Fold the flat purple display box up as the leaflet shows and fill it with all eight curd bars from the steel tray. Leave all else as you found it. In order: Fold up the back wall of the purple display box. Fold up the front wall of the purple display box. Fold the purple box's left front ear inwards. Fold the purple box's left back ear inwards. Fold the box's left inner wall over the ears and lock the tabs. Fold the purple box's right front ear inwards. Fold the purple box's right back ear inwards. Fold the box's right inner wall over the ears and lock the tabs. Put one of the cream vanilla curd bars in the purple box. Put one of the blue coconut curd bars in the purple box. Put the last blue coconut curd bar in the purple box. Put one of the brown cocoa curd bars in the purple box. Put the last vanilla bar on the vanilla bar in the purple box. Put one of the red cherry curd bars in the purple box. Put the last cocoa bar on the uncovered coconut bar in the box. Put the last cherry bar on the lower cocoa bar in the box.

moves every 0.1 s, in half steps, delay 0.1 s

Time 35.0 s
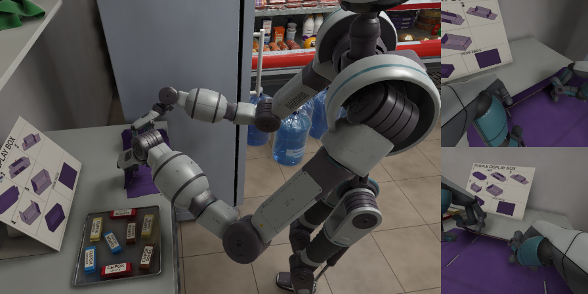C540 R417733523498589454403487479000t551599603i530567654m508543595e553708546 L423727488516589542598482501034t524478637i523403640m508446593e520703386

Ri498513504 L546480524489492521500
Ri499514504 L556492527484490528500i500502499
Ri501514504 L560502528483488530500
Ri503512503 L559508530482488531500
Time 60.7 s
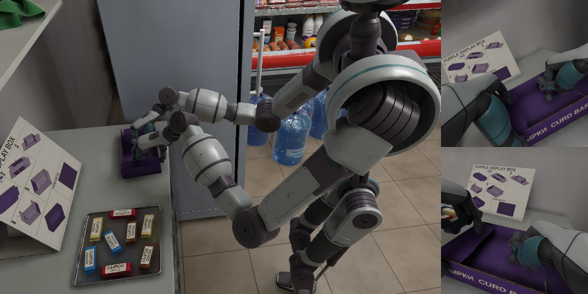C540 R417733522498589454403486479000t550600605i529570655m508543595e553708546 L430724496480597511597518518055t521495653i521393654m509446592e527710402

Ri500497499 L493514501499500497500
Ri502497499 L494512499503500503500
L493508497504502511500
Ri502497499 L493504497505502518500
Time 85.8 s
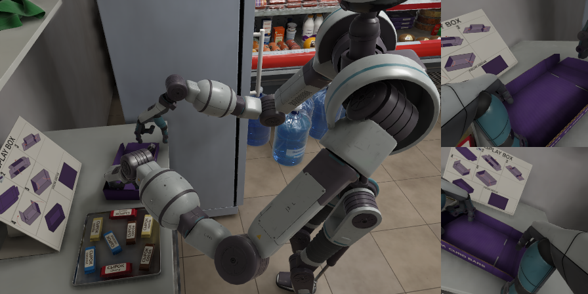C540 R429720520500599484400500501055t521506653i521608655m509554593e559707554 L413733464506598519596499473054t521493653i521391654m509446593e514690363

R456534505t501512500i501491500m500500497
R433518499497500501500t500499500i500501500m500500501 Li500502500
R423506482495500502500t500498500m500500501
R431502453491500500500t500494500
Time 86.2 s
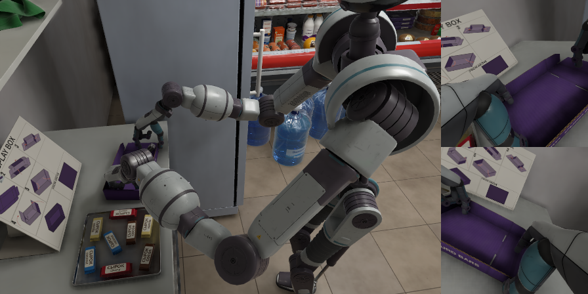C540 R422727521501599485400501501044t522513654i522602655m509554591e555706552 L413733464506598519596500473053t521493653i521392655m509446593e514690363

R453500427487500501500
R479500417485502500500t500498500 Lt502495500
R503500423487502501500t501499499
R522498435491500500500
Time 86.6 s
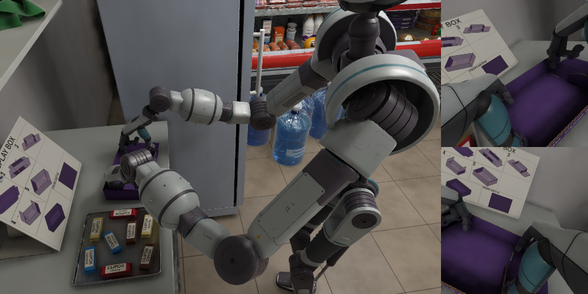C540 R412727509501597477400501501053t520507654i521608655m509554593e546705543 L413733464506598519596499473054t521493653i521392655m509446593e514690363

R524494460 Lt502495500i500502500
R507486488500498500500
R485472520504494500500
R468454549511490500500
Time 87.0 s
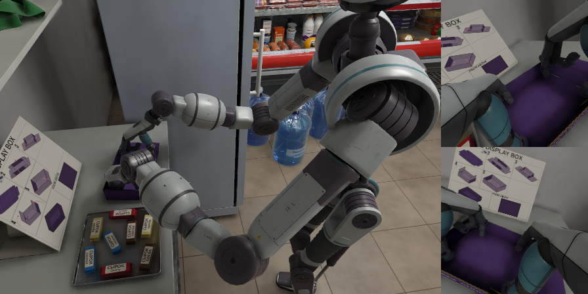C540 R416725499500596473400500500052t521509653i521608655m509554593e548707540 L413733464506598519596500473054t521493653i521391655m509446593e514690363

R455448572513486501500t500500501 Lt502495501
R446460583513482499500 Lt502494501
R437488579512482498500
R427514567508486501500
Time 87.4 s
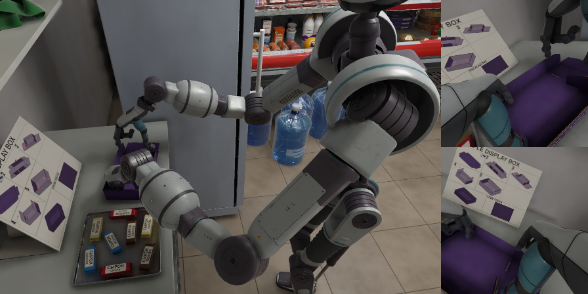C540 R408716513502598482400500491053t522507653i521608655m509554593e539698548 L413733464506598519596499473053t521493653i522392655m509446593e514690363

R438544547506492502500
R472566525
R519566506
R568542499
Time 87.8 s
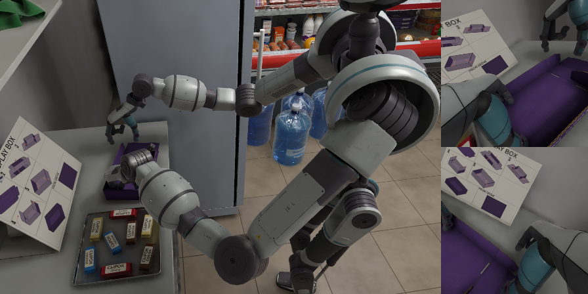C540 R397722523503599486401501483053t522508654i521608655m509554593e532691549 L413733464506598519596499473053t521493653i522392655m509446593e514690363

R587514486497502501500
R575502454492504499500
R545502426486510496500 Lt502494500
R514500412485516495500 Lt502494500
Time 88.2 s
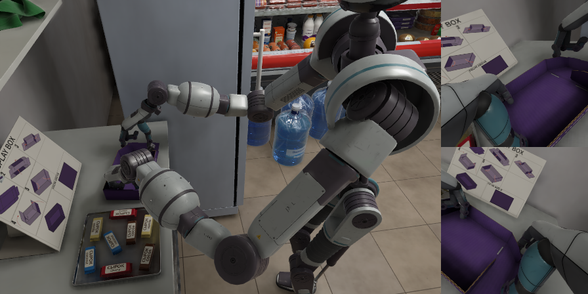C540 R412727520502599484401500485053t522508654i521608655m509554593e545701552 L413733464506598519596499473053t521492653i521392655m509446593e514690363

R492500414486518496500 Li500503500
R478500421488518497500e483506458
R480500450494516499500t500501500i500498500e485494489
R494498504504508500500t501505500i501494500m500500497e496490520
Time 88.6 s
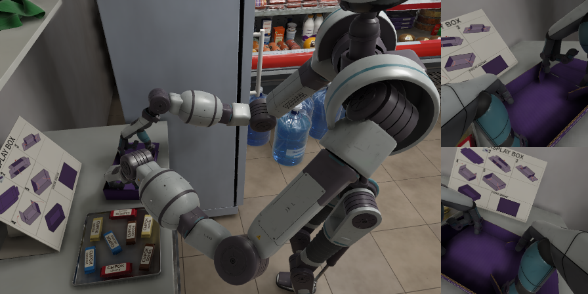C540 R413726502501597474400501497053t521508654i521608655m509554593e545705542 L413733464506598519596499473053t521492653i521392655m509446593e514690363

R505496554511502500500t501508500i501492500m500499496
R509502589513500499500t500506500i500496500 Li500502500
R506502586511500500500t500501500i500501500m500500496
R503500549t499497500i499504500m500501504
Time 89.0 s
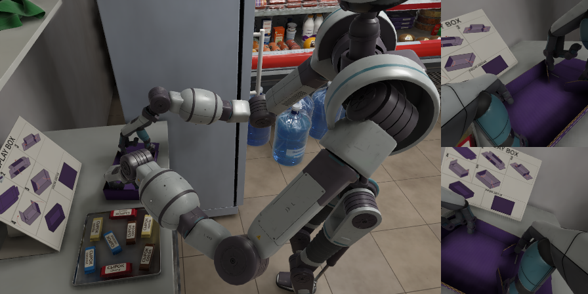C540 R413725510500598480400500501043t522514654i522601655m509553589e546703548 L413733464506598519596499473053t521492653i521392654m509446593e514690363

R499502513503500499500t500493500i500507500
hold
Ri500503500
R497504501
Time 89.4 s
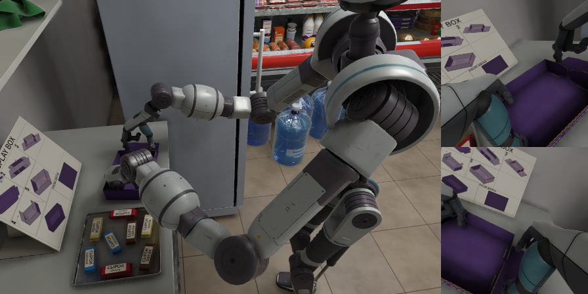C540 R414725516500598483400500501051t521509654i521607655m509554593e547702552 L413733464506598519596499473053t521492653i522392654m509446593e514690363

R497502501 L497502501500500500500
Li499502500
Lt500498500
Lt499504500i500499500
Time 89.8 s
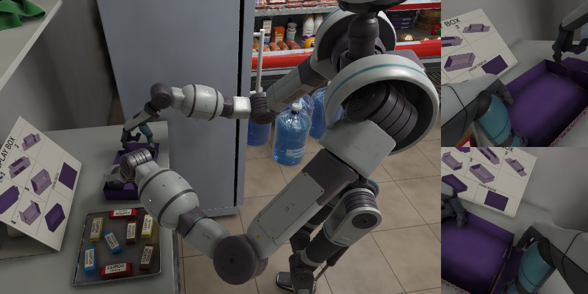C540 R413725516500599483400501501053t522508654i521608655m509554593e547702552 L413733464507598519596499473047t523487653i521394654m509446593e514690363

Lt499505500
Lt499505500
R502506501 L502508501i500499500
R504508500 L506520501
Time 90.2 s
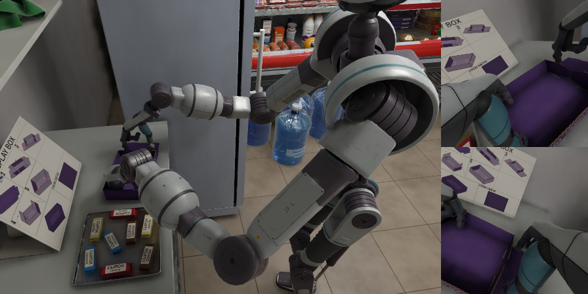C540 R413725516500599483400500501053t522508654i521608655m509554593e547702552 L413733464506598519596499473052t522491653i521393654m509446593e514690363

R507508499 L511526500502498501500
hold
hold
hold
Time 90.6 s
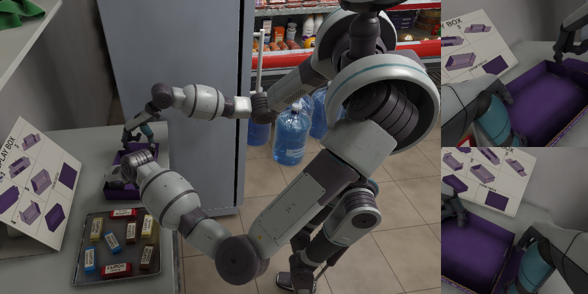C540 R415725516500599483400500501053t522508654i521608655m509554593e548702552 L413733464506598520597499474050t521489653i521392654m509446593e515691363

Lt501504500
R499500513502500501500t500502500i500498500 Lt501505500
R506498542508500501500t500504499i500494497 Lt501505500
R514498563514500504500t500507494i501491491 Lt501506500
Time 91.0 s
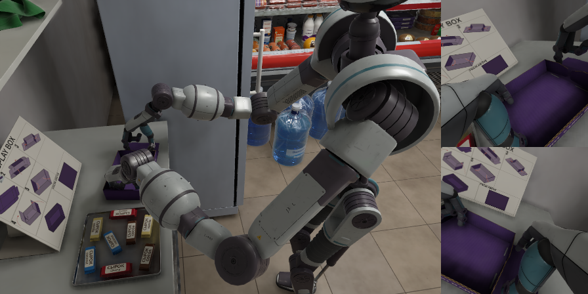C540 R415726516500599483400500501053t522508654i521608655m509554593e548702552 L413733464506598520597499474050t521489653i521392654m509446593e515691363

R529506563520496509500t501510487i501493491 Li500499500
R542518544523492512500t502510484i501496492 Lt501507500
R550528522524490515500t501505489i501496492
R542530503521490516500t501503493i502495490 Lt502507500
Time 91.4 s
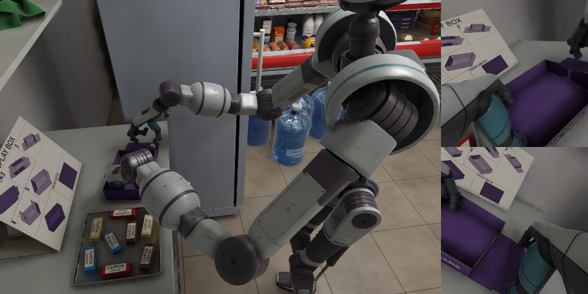C540 R421727529495600496400495499036t523520642i523598645m509554593e556703560 L413733464506598520597499474050t521490653i521393654m509446593e515691363

R528532497515492511500t499500499i501498496 Lt502508500
R512532498508496506500t500500499 Li501498501
R500528500 Lt502509500
R496526500t501500500 Lt502509500
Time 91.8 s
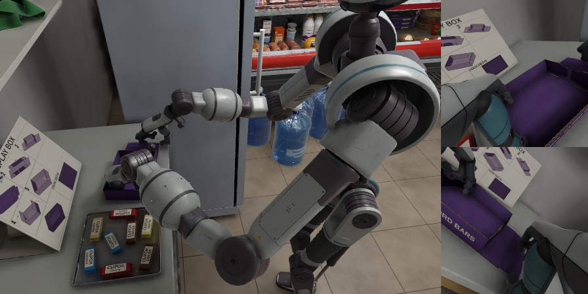C540 R427733529486599507401487492032t523522636i524594638m509554593e567707563 L413733464506598520597499474050t521490653i521393655m509446593e515691363

R487512501 Lt501509500i500497500
R480506500 Lt501508500
R476504500
R478504501
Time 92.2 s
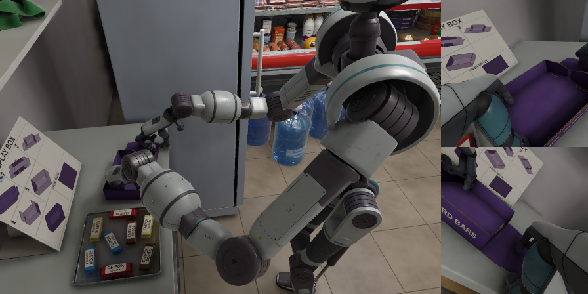C540 R425736529486599507401487492032t524522636i524594639m509554593e566707562 L414733464505598520597500474055t523495653i521392655m509446593e515691363

L502526501t499502500i500497499
Rt500500501
Lt497500500
Lt497499500i501499500
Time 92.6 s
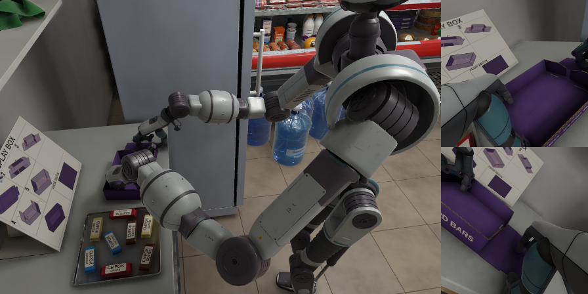C540 R423736529486599507401487492032t524522636i524594639m509554593e564706561 L414733464506598520597500474058t524497653i521391654m509446593e515691363

R495506502500498500500 Lt497498500
R492506503 Lt496497500
R490504502506496501500
R492502499521498502500 Lt495496500i501501501
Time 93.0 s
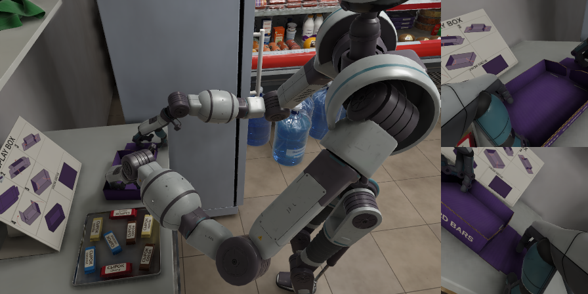C540 R423735530487599507401487491033t524521637i524594639m509554593e563706562 L414733464506598520597499475058t523496653i521390654m509446593e515691363

R493500497533500504500t499501500 Lt495496500
R494500493537500505500 Lt495495500i501502501
R493502495535504504500 Lt495494500
R493504501528518501500t498502499 Li501503500
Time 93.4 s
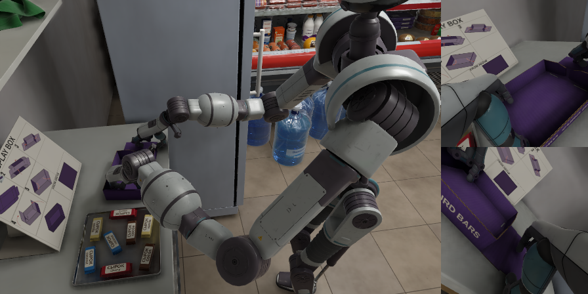C540 R422735529484595528402487488033t525521637i524594639m509554593e561706560 L414733464505598520597500475057t523496653i521390655m509446593e515691363

R491506505518530499500 Lt494493500
R492502508509536500500t498501499
R495500507504536500500 Lt495493499i501503500
R496502509503536499500 Lt494492500i501504501
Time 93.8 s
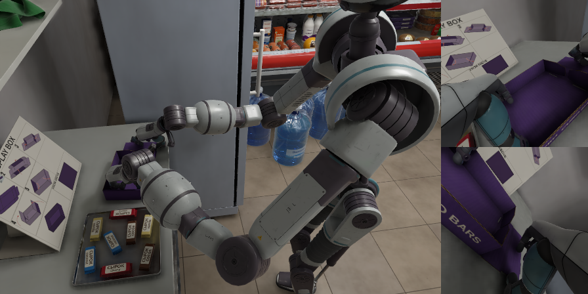C540 R422735531492591540401488507032t523522637i524594639m509554593e558708552 L414733465506598520597499475057t522495653i521390654m509446593e515691363

R497500507503530503500t500501500
R497492503503514514500 Lt494491500
R499482497503500523500t501501500e530510515 Lt494490500i501505500
R502472494500494530500
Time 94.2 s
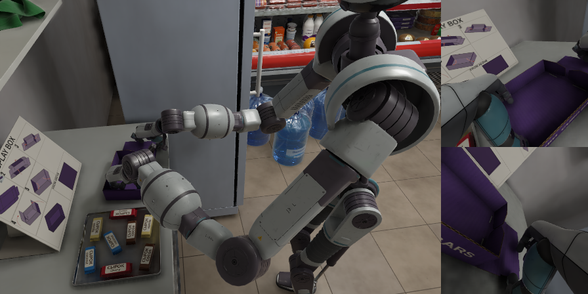C540 R422733532492590542404482522032t522522637i524594639m509554593e556710545 L414733465505598521597500475057t522495653i521390655m509446593e515691363

R501464492498494534500 Lt494489500
R503460488496496533500t502501499 Lt495489500i501505500
R502456481497498531500
R502458475501500529500
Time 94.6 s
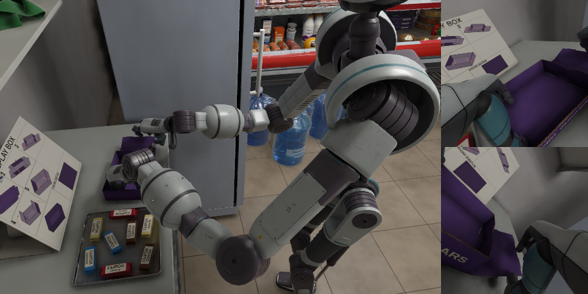C540 R422724530470586540410460519032t523522637i524594639m509554593e565713549 L414733465506598520597499475053t520493653i522393654m509446593e515691363

R501466472504502521500 Lt497490500
R498470469502502512500 Li501502500
R496478474500502504500e492500488
R496490485 Li500502501
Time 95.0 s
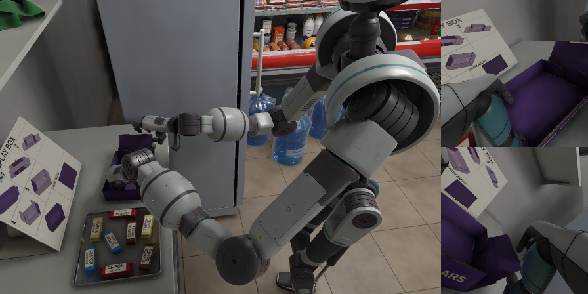C540 R423716524459581541417448519032t524522636i524594639m509554593e568715546 L414733465506598520597499475053t521492653i522393654m509446593e515691363

hold
Lt497491500
hold
Lt498492500
Li500501500
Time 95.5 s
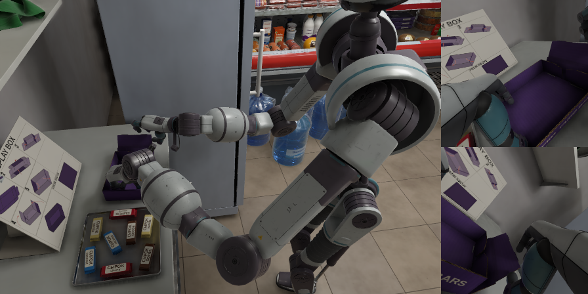C540 R423715523459581541417448520031t524522636i524594639m509554593e567715545 L414733465506598520597500475052t520492653i522393655m509446593e515691363

R496506500
R494508499
Rt500500501
Li499500500
Lt499493501
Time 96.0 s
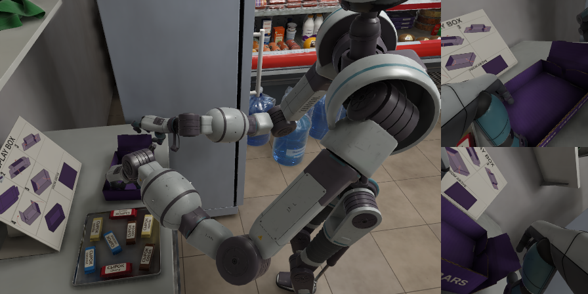C540 R423716523459581541417448520031t523522636i524594639m509554593e567715545 L414733465506598520597500474052t520491653i522393655m509446593e515691363

Rt501500500
R497504501t500497503i499502503
R507506505497498497500t500492510i498506509 Li499500499
R511508514494496493500t499489514i498509514 Li500499499
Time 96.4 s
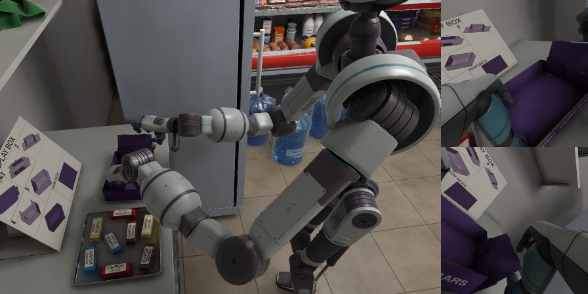C540 R423716523459581541417448520033t523522637i524595639m509554593e567715545 L414733465506598520597499474051t520491654i521393655m509446593e515691363

R504506526487494485500t498490513i499506511 Lt500494500
R493504532479490478500t502494507i500503506
R482502531474486474500t500497502i500504502
R479504532473484473500t502498500
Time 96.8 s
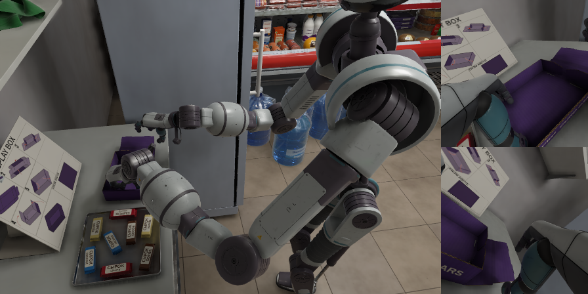C540 R424717527465588532412457520050t522509653i522604654m509554593e568713550 L414733465507598520597499474051t521491654i521392654m509446593e515691363

R478502532473484473500t501499500
R478504532473484473500t499499500 Lt499495500i499499501
R474506530473484473500t498500500
R473510532472484475500 Lt500496500
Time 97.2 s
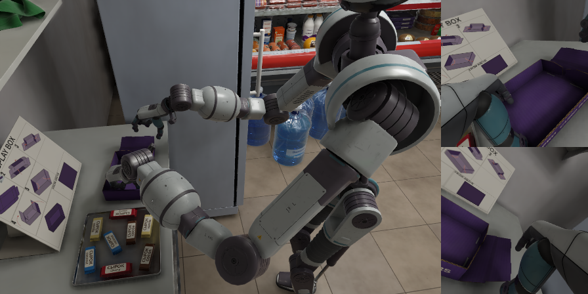C540 R421717532480597512404478515053t524507653i521608654m509554593e561706558 L414733465507598520597499474052t521491654i521392654m509446593e515691363

R469512532471484476500 Lt500496499
R463522534469484480500
R456538531467484486500 Li500498500
R455548522466484492500
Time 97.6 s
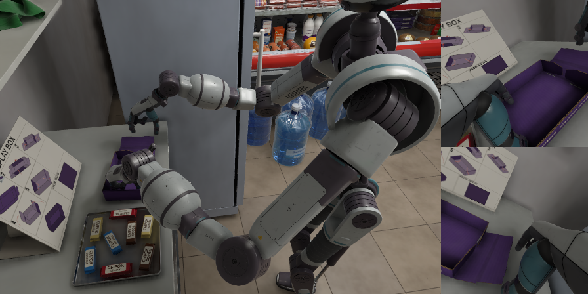C540 R417719538496599491400497506053t522508653i521608654m509554593e552699563 L414733465506598520597500474052t521492653i521393655m509446593e515691363

R467540486469490497500 Li500497500
R481516448476496500500 Lt500495501
R495480421493498501500 Lt500495501
R498448419510500502500
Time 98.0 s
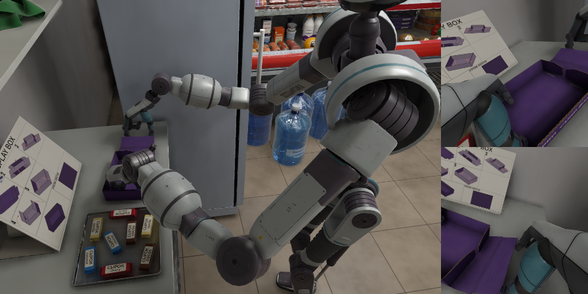C540 R411726535502595469400501498053t522508653i521608654m509554593e547697560 L414733465505598520597500474052t521492652i521393655m509446593e515691363

R498442420517500501500 Li499496499
R499460428520500500500i500501500 Lt500496501
R498476434520500500500
R496484439515500500500
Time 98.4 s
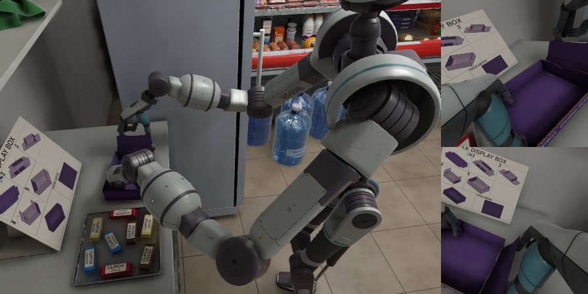C540 R411715519500598478400500498053t522508653i521608654m509554593e543697555 L414733464506598520597499474052t521492653i521392654m509446593e515691363

R496492448509500500500
R498500454
R499510456
R497520457 Lt500497500i500498500
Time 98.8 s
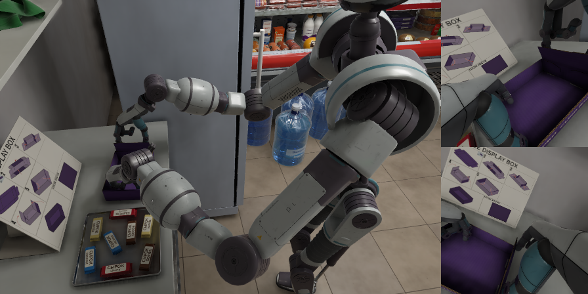C540 R411712508500599486400500498053t520508653i521608654m509554593e540697550 L414733465507598520597499474052t521492653i521391654m509446593e515691363

R497530462503500499500
R498536469505500498500t502500500i500499500
R498540480509500500500
R496536489511500500500
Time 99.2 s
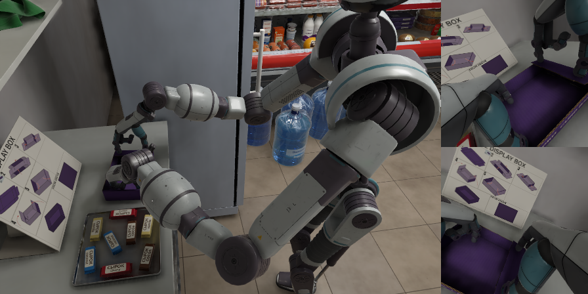C540 R411717501500599488400500498054t521507653i521609654m509554593e539699545 L414733464506598520597499474052t522492653i521391654m509446593e515691363

R495524496
Lt500498501
Ri501500501 Li500498501
hold
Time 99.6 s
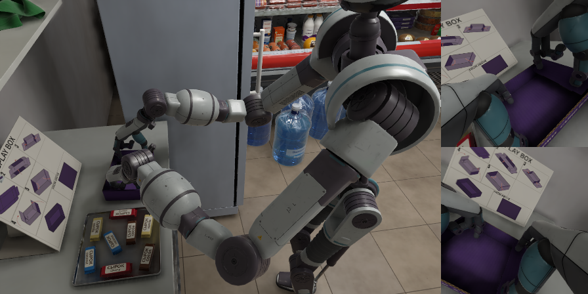C540 R411721499500600493400500498053t522507653i521608654m509554593e540700544 L414733464506598520597499474053t522492653i521391654m509446593e515691363

R497508503503498499500 Lt499498500i500499500
R497518503509490500500 L502526496
R497528503515482500500 L501526494
R494534498519474502500t499502500i500501499 L500526491
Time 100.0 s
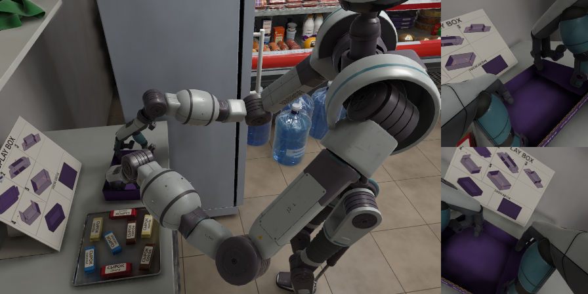C540 R411722500500600495400500495053t522507653i522608655m509554593e540700545 L414733464506598520597499474052t522491654i522391655m509446593e515691363

R495534491521468502500t499506500i500497500m500500498 L500526491t498499500
R498536490520468504500t499511500i500492500m500499496 L500526489i499500500
R500534496520472504500t498499500i499500500m499500500e501492522 L501526487t497500499
R499524506512482503500m500500502 L501526487t495501499i499501500
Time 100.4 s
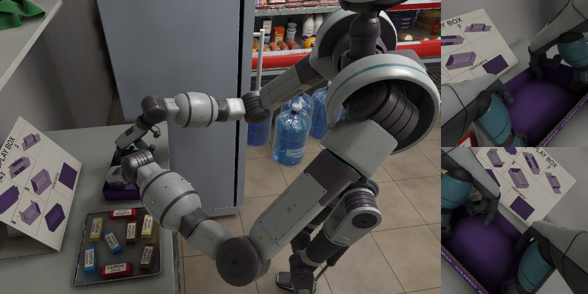C540 R411728499498599510403500475047t523512653i522605655m509554591e539698547 L414733464506598520597499474052t524491654i522390655m509446593e515691362

R495508515t498492500 L499526487
R497502523t495492500 Lt492502500i499502500
R497498523t493491500 Lt490502500i498503500
R498496521t490490499 Lt489502500
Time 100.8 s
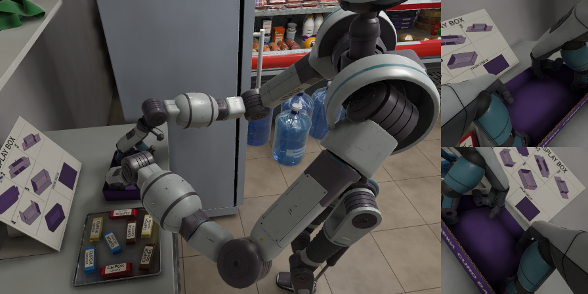C540 R411730501496599515405501468047t528513654i521608655m509554593e539696550 L414733463506598521597500474052t527490653i522390654m509446593e516691362

R498496519t488489499 Lt488503499m500499499
R499498513t486490499 Lt486503499
Rt485491499 Lt486503499i500503500
Rt484492498 Lt486503499
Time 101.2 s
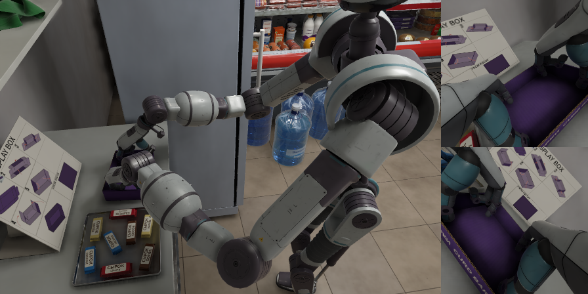C540 R411729503495599514405500469052t528508654i521608655m509554593e539696552 L414733463506598521597500475052t526491653i521391654m509445593e516691362

R497502507t484494497 Lt485503499
R497498507500500500500t484494497 L501526492t484503499i500503501
R497486501494508498500t484495497 L501528498t483503499
R494470498489518495500t484495498 L501530503m500501501
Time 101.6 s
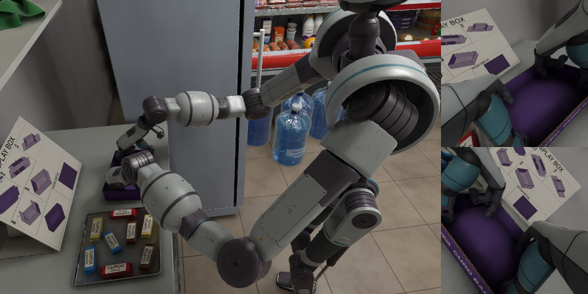C540 R411729502495599514405500470054t525506653i521608655m509554593e539696551 L414733463506598521597500476053t524492653i521392654m509445592e516691362

R492448503487524494500t486496498 L502530501t486501498
R493438517486526496500t490498498 Li501501500
R496448535486526496500t494499499 L502530496t491499499
R500474546488524497500t497500500 Lt491498499
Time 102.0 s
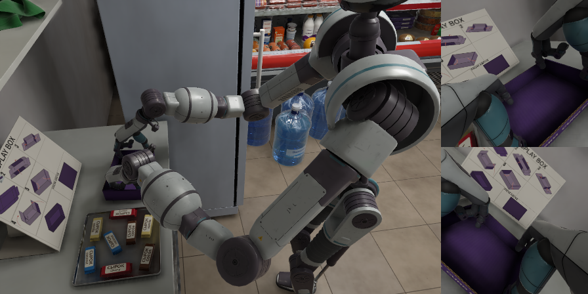C540 R411719502499600506401500486057t514504652i521608655m509554593e537696549 L414733464505598520597500476055t518495653i520393655m509446593e515691363

R498500534492516499500t509504502 Lt492497499i502500500
R497516516t511505502 L502530496t493497500i502500500
R495522502 Lt494496500
R494522498 Lt495496500i502501500
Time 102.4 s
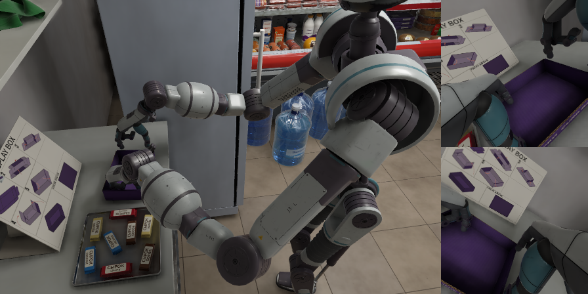C540 R411717509500600499400500497055t517506653i521608655m509554593e539697550 L414733464506598520597499476055t517495653i521392654m509446593e515691363

R496516498 Lt496496500
Ri501501500 Lt496496500
Rt501500500 Lt497496500
R496512500 Lt497496500i501501501
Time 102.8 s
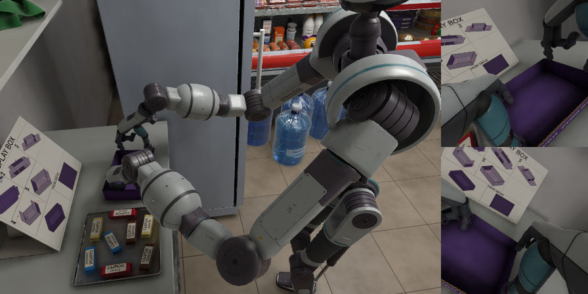C540 R411719509499600500400499497053t521508653i521608655m509554593e540697550 L414733464506598520597499475055t518494653i522391654m509446593e515691363

Lt498495500
Lt498496500
L500522500t499497500i501499500
L500508504t499498500
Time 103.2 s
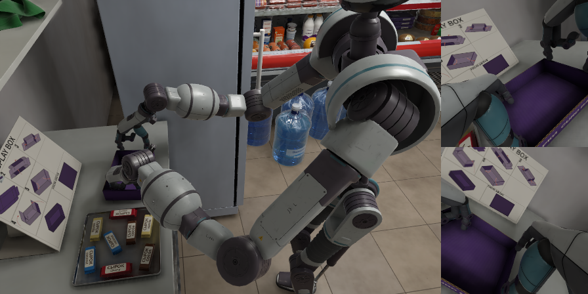C540 R411719509499600500400499497053t521508653i521608655m509554593e540697550 L414733464506598520597499475054t519493653i522392655m509446593e515691363

Ri500501500 L499490506i500499500
L499472508501500503500t500499500
Rt501501500 L496450505t502501500
Rt501502500i500503500 L499440502t503502500i499500500
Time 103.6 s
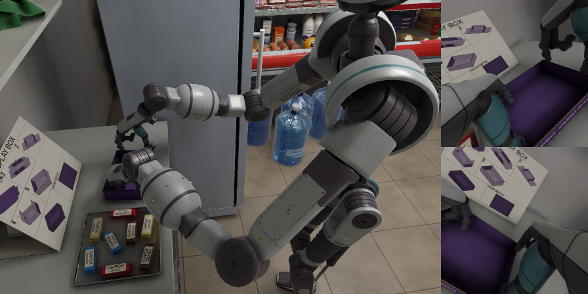C540 R411719509499600500400499497054t521506653i521606655m509554593e540698550 L414731465505598520597500475053t518492653i522390655m509446593e515691363

L501432498e482474490
Ri500503500 L501430498501500498500e478472490
Ri500503500 L499444497t501501500
L500480500
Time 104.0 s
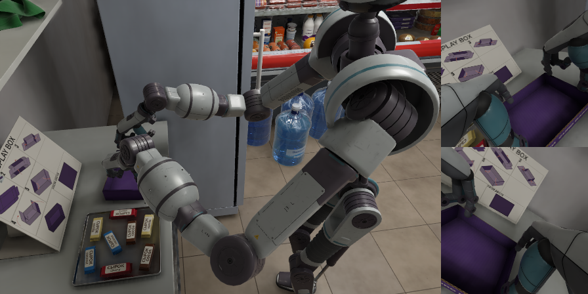C540 R411719509499600500400499497053t522507653i521608655m509554593e540697550 L414716465504598520597501475055t521493653i521390655m509446593e511686361

Rt500502500 L500500500
hold
hold
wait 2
L498508499
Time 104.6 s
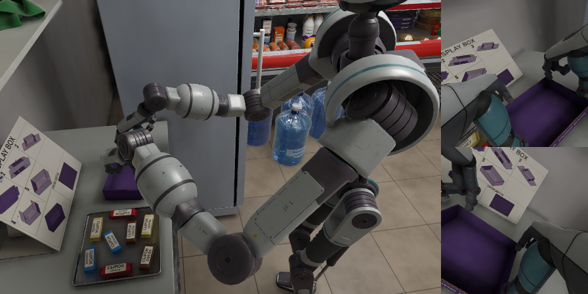C540 R411719509499600500400499497053t521507653i521608655m509554593e540697550 L414712464505598520597500475055t521494653i521390655m509446593e510685361

Ri500503500
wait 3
Lt500503500i500496500
Lt500509501i500490500
Ri500502499 Lt500515500i500484499
